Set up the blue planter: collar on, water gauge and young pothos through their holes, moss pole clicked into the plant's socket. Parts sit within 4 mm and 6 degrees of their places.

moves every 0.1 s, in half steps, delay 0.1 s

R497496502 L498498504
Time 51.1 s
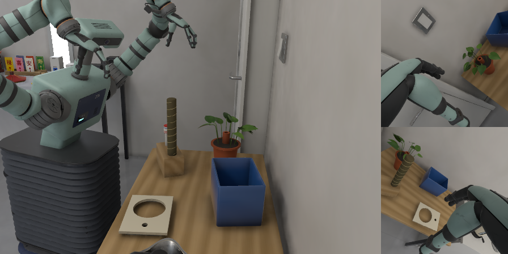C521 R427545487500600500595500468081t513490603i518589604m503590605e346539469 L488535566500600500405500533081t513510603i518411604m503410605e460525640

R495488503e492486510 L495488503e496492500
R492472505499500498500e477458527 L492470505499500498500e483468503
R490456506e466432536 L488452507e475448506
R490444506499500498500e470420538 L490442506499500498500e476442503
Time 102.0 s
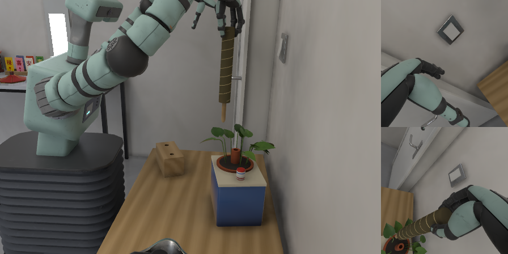C521 R525516470499600501571500571025t513521604i518559605m503559605e462524440 L512517548500600500400500503081t513510603i518411604m503410605e455503610

R523546477
R507558490
R499556498
R496534501
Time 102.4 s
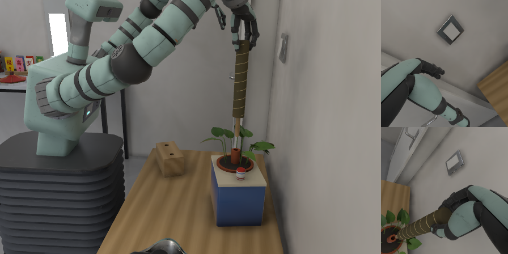C521 R529527465500600500571500570025t513521604i518559605m503559605e463533434 L512517548500600500400500503081t513510603i518411604m503410605e455503610

hold
hold
hold
hold
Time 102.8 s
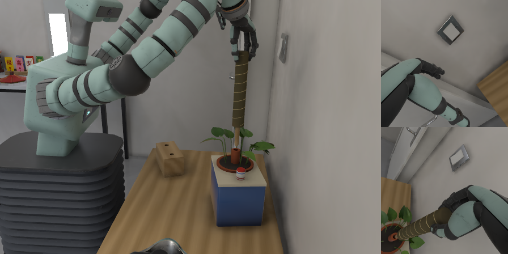C521 R529530465500600500571500570025t513521604i518559605m503559605e463534433 L512517548500600500400500503081t513510603i518411604m503410605e455503610

hold
R498500501
R498504501
R498506501502500499500
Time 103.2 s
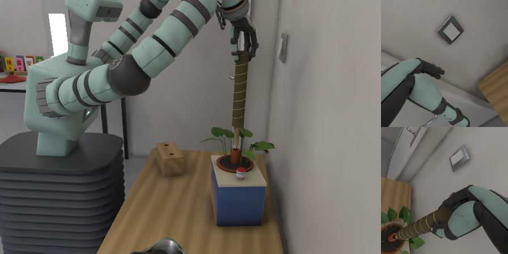C521 R530530465500600500571500570025t513521604i518559605m503559605e463535432 L512517548500600500400500503081t513510603i518411604m503410605e455503610

R498506501
R498506501
R496506501e507512502
R497508503e509514504
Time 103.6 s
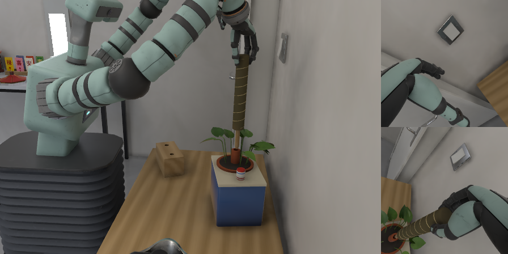C521 R530532464500600501571499570025t513521604i518559605m503559605e462536431 L512517548500600500400500503081t513510603i518411604m503410605e455503610

R497508503
R497506503
R496508501
R496504501
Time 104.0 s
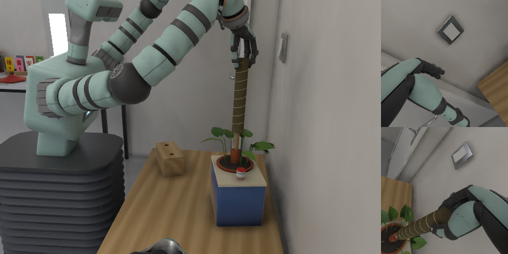C521 R530535465500600501571499570025t513521604i518559605m503559605e463539430 L512517548500600500400500503081t513510603i518411604m503410605e455503610

hold
hold
hold
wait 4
R495516504
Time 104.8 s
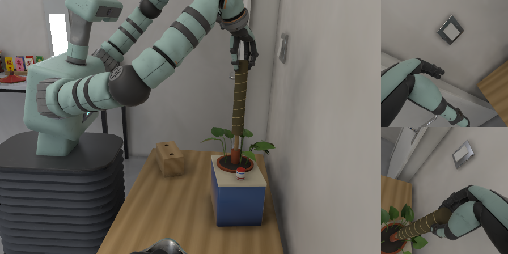C521 R530535465500600501571499570025t513521604i518559605m503559605e463540430 L512517548500600500400500503081t513510603i518411604m503410605e455503610

R494536502
R496542501
R496538501
R496530501
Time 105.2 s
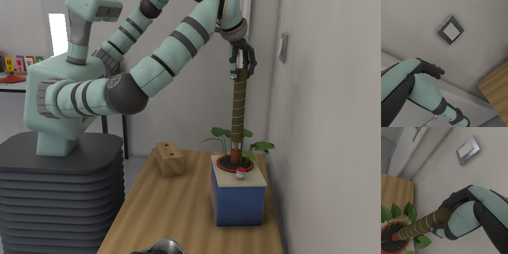C521 R529543465500600501571499570025t513521604i518559605m503559605e461546426 L512517548500600500400500503081t513510603i518411604m503410605e455503610

R496520501
R497508503
hold
hold
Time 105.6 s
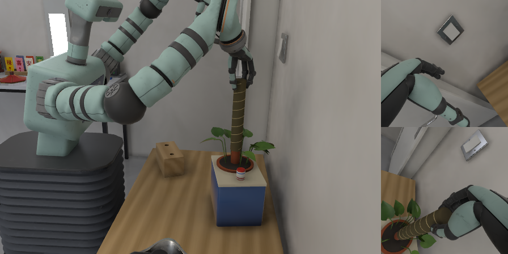C521 R529548465500600501571499570025t513521604i518559605m503559605e461548425 L512517548500600500400500503081t513510603i518411604m503410605e455503610

hold
Rt500507498i500495499m501497499
Rt501500500i500499500m500499500
Rt500499500i500501500m500501500
Rt500499500i500502500m500502500
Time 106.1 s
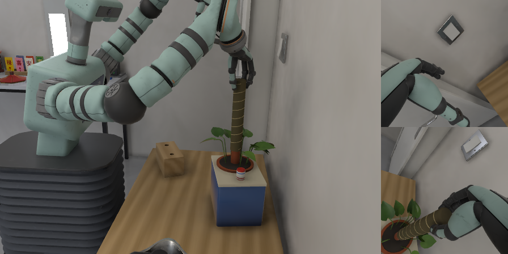C521 R529548465500600501571499570028t513519604i518560605m503559605e461548425 L512517548500600500400500503081t513510603i518411604m503410605e455503610

Rt500499500i500503500m500503500
Rt500498500i500503500m500503500
Rt500494500i500505500m500505500
Ri500503500
hold
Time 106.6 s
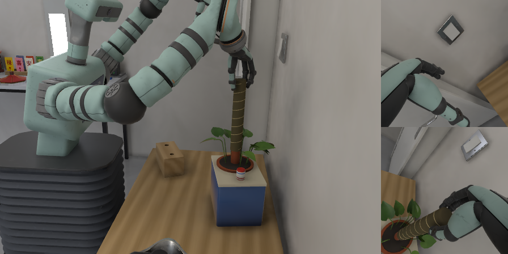C521 R529548465500600501571499570038t513514604i518565605m503565605e461548425 L512517548500600500400500503081t513510603i518411604m503410605e455503610

hold
R496484501
R496460501i499501500
R493450498
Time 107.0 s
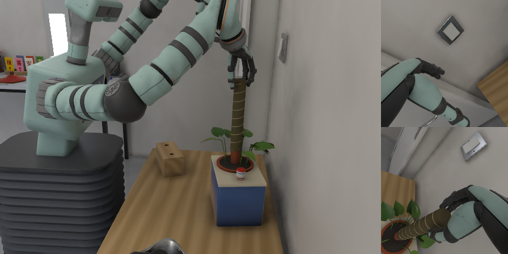C521 R529546464500600501571499571040t513513604i518565605m503566605e461548425 L512517548500600500400500503081t513510603i518411604m503410605e455503610

R482458488
R476478482
R477500484
R484514488
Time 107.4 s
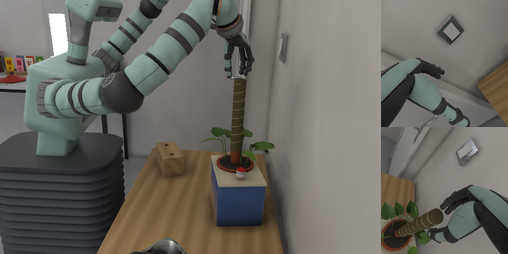C521 R525540461500600501571499570040t513513604i517566605m503566605e459543424 L512517548500600500400500503081t513510603i518411604m503410605e455503610

R493516496
R496516501
R499518502498500501500
R501520502m501501501
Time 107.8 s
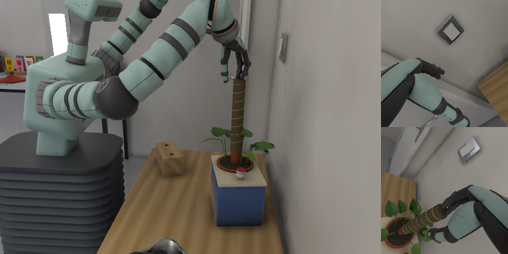C521 R524542461501600501571498570040t513513604i517566605m503565604e457545422 L511517549500600500400500503081t513510603i518411604m503410605e455503610

Ri501500501
R504518499i501501501
hold
Rm501502502
R502508499t500499500i500502501m500503502
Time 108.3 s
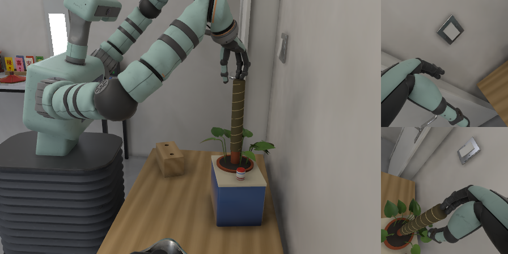C521 R524542461502600502571497570040t513513604i518565605m504565604e457546422 L512517549500600500400500503081t513510603i518411604m503410605e455503609

R502490499m500504502
R507480509i500502500
R513476525i500501500
R513488532i500500499m500499499
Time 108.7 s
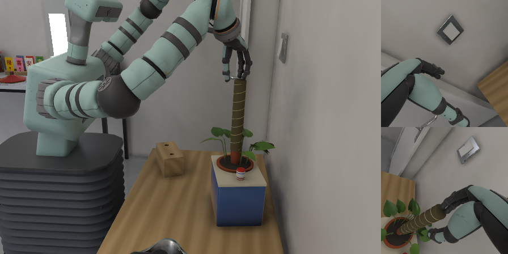C521 R526540461500600501571499570043t513512604i518567606m504568606e460543425 L513517548500600500400500503081t513510603i518411604m503410605e455503610

R508510523
R503524512i500499500
R501530504
R500526500
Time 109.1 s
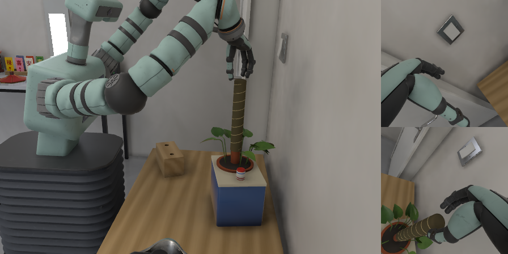C521 R528543466500600500571500570043t513512604i518567605m504567605e461545426 L512517548500600500400500503081t513510603i518411604m503410605e455503610

R498520501
R497512503
hold
hold
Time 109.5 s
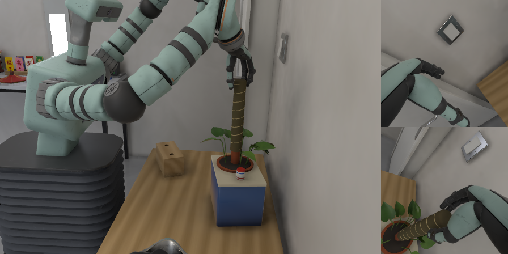C521 R528547465500600500571500570042t513512604i518566605m504567605e460548424 L512517548500600500400500503081t513510603i518411604m503410605e455503610

hold
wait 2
R498500499
R499502496
hold
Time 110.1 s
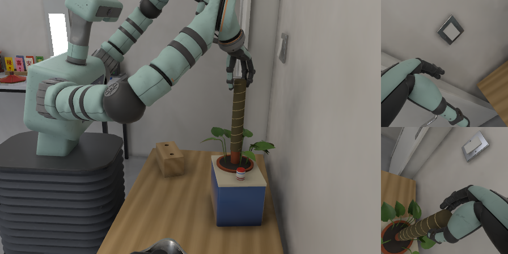C521 R528548465500600500571500570042t513512604i518566605m504567605e460548424 L512517548500600500400500503081t513510603i518411604m503410605e455503610

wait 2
Rt500505500i500495500m500495500
hold
R498496501i500495500m500495500
Rt500504500i500495500m500495500
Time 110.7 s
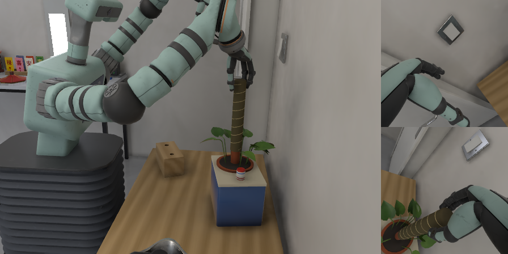C521 R529548465500600500571500570035t513515604i518562605m504563605e460548424 L512517548500600500400500503081t513510603i518411604m503410605e455503610

Rt500504500i500494500m500495500
Rt500504500i500499500m500499500
Rt500504500i500501500
Ri500496499m500498499
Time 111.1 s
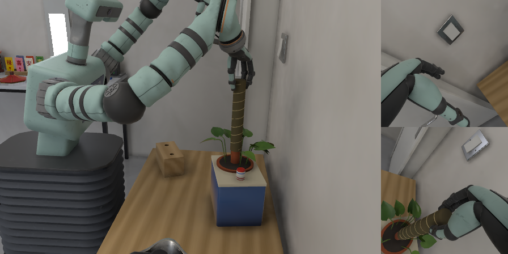C521 R529548465500600500571500570029t513519605i518560606m504561606e460548424 L512517548500600500400500503081t513510603i518411604m503410605e455503610

Rt500507498i499490498m500494498
Rt501512497i499487497m500492498
R496496501t501513496
R496490501t501515496
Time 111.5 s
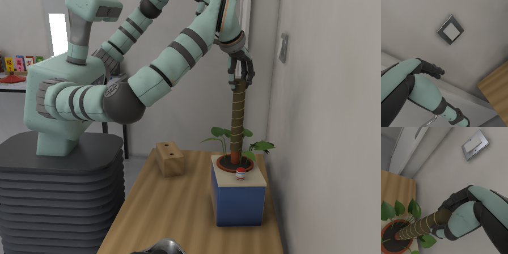C521 R529548465500600500571500570025t513520604i517557605m503558605e460548424 L512517548500600500400500503081t513510603i518411604m503410605e455503610

R498486501
R498484501t501513497
R498486501t501514496
hold
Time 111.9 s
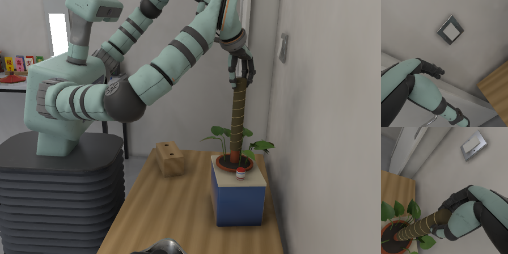C521 R529546464500600500571500570025t513520604i517557605m503558605e461547425 L512517548500600500400500503081t513510603i518411604m503410605e455502610

R496490501
hold
R497492503
hold
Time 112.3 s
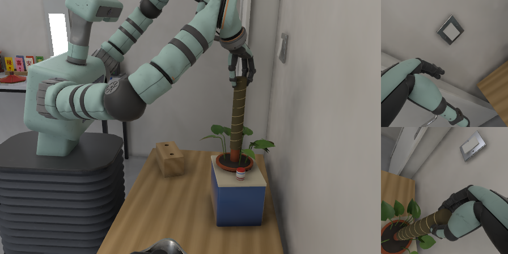C521 R529546464500600500571500570025t513520604i517557605m503558605e461547425 L512517548500600500400500503081t513510603i518411604m503410605e455502610

hold
R499494502
R501494502
hold
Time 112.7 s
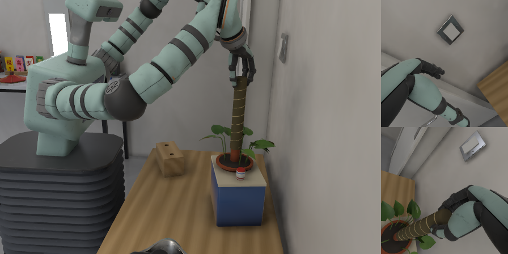C521 R529546464500600500571500570025t513520604i517557605m503558605e461547425 L512517548500600500400500503081t513510603i518411604m503410605e455502610

R499494502
hold
hold
hold
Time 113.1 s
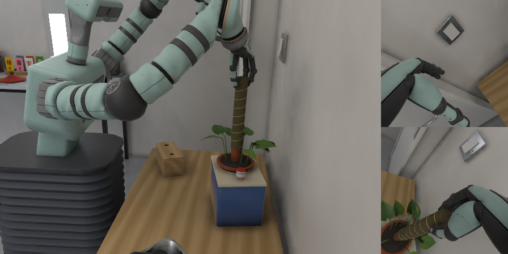C521 R530546464500600500571500570025t513520604i517557605m503558605e461547425 L512517548500600500400500503081t513510603i518411604m503410605e455502610

hold
R497496503
R497500503
R497502503
R497500503
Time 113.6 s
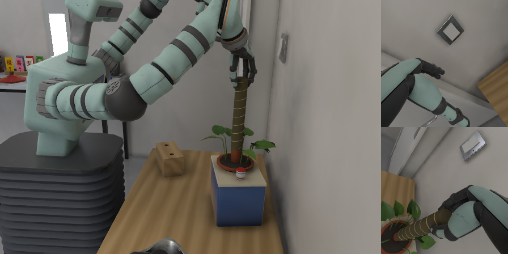C521 R530547464500600500571500570025t513520604i517557605m503558605e461547425 L512517548500600500400500503081t513510603i518411604m503410605e455503610

R496498501
R494496502
R495496504
hold
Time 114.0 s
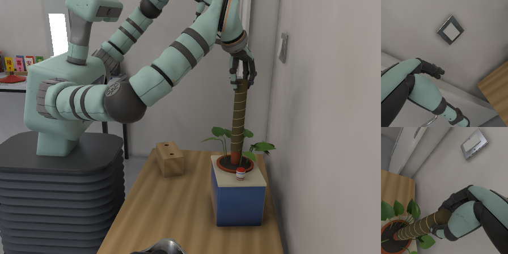C521 R530548464500600500571500570025t513520604i517557605m503558605e461548425 L512517548500600500400500503081t513510603i518411604m503410605e455502610

Rt500514496
R499494502
hold
R496498501t500511498i500492498m500496499
Rt500504500i500497500m500499500
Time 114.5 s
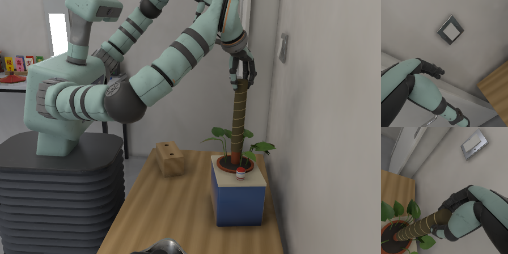C521 R530548464500600500571500570025t513520604i517557605m503558605e461548425 L512517548500600500400500503081t513510603i518411604m503410605e455503610

Rt500499500i500501500m500501500
R499496502t500499500i500502500m500502500
Rt500499500i500502500m500502500
Rt500498500i500503500m500503500
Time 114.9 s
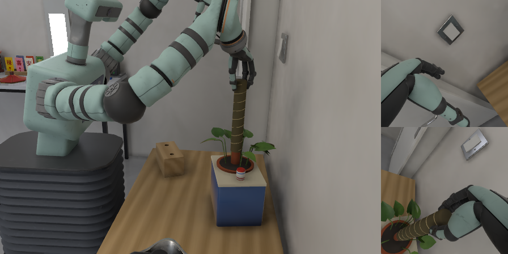C521 R530548464500600500571500570029t513517604i518559606m503560605e461548425 L512517548500600500400500503081t513510603i518411604m503410605e455503610

Rt500495500i500507500m500506500
Rt500495500
hold
Rt500499500
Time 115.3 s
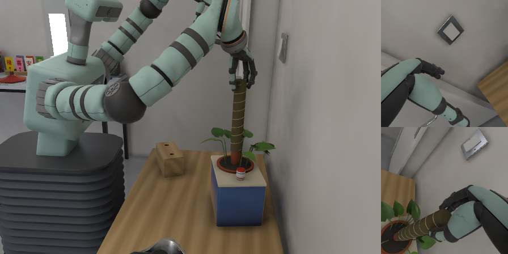C521 R530548464500600500571500570038t513513604i518564606m503565605e461548425 L512517548500600500400500503081t513510603i518411604m503410605e455503610

R496492501
R496470501t500501500
R496444501
R495434495
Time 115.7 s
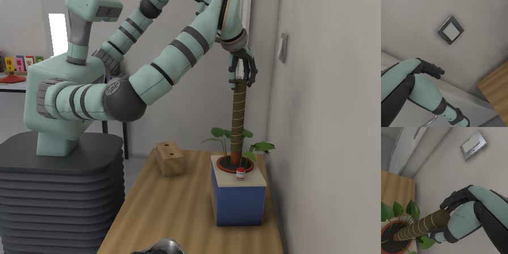C521 R530545464500600501571500570041t513512604i518566606m503566605e461546425 L512517548500600500400500503081t513510603i518411604m503410605e455503610

R491434484
R486448458
R479464431498498501500
R474476414
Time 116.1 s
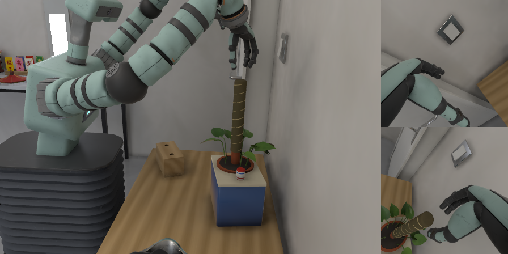C521 R528532457500600500571500571040t513513605i518566606m503566605e460536428 L512517549500600500400500503081t513510603i518411604m503410605e455503610

R473484410500498500500
R471488412500496500500
R473490418
R477492434
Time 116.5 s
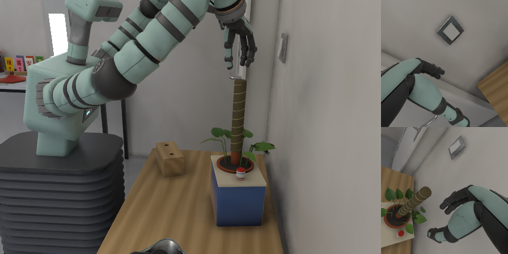C521 R522529437500600501569500572040t513513605i518566606m503566605e455534423 L512517548500600500400500503081t513510603i518411604m503410605e455503610

R483494453
R491496476
hold
hold
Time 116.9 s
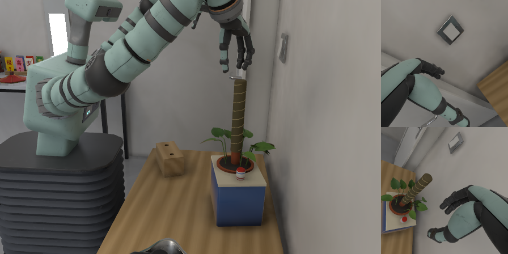C521 R520529428500600501569500572040t513513605i518566606m503566605e453532423 L512517548500600500400500503081t513510603i518411604m503410605e455503610

hold
hold
hold
hold
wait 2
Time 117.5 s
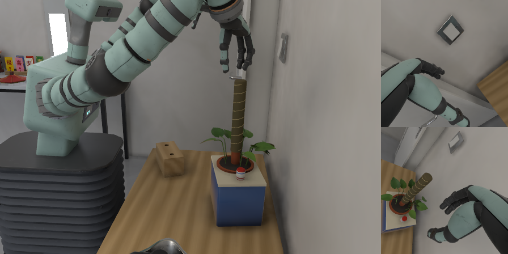C521 R520529428500600500569500572040t513513605i518566606m503566605e453532423 L512517548500600500400500503081t513510603i518411604m503410605e455503610

hold
R495496504499498498500
hold
R497496503500500500500
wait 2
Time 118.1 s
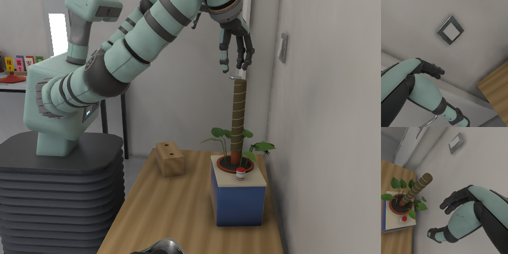C521 R520529428500600500569500573040t513513605i518566606m503566605e453532423 L512517548500600500400500503081t513510603i518411604m503410605e455503610

hold
hold
hold
hold
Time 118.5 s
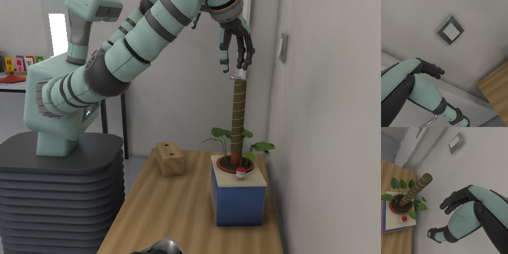C521 R520529428500600500569500573040t513513605i518566606m503566605e453532423 L512517548500600500400500503081t513510603i518411604m503410605e455503610

done
